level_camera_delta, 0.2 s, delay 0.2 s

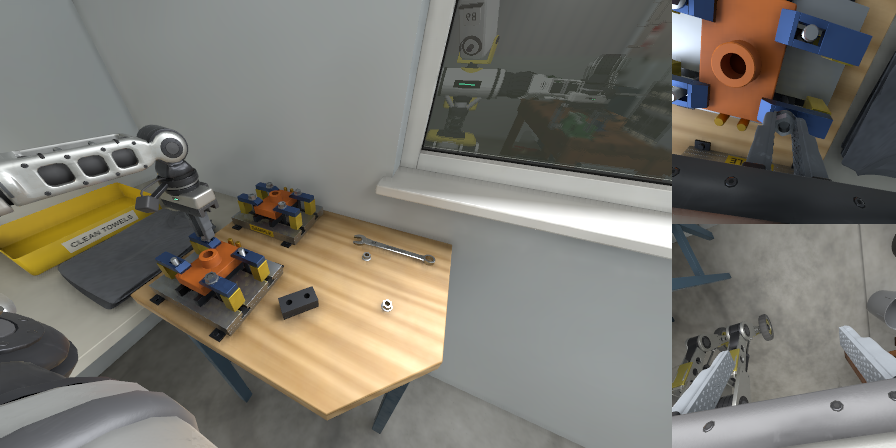R 477 250 -60, 0 100 0, 87 0 -50, 110. L -315 345 411, 0 100 0, -92 0 39, 18. Base. Camera 455, 0 61 79, 100 0 0

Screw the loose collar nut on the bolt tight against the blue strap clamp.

R500500500 L500499500500484500516 B500500500
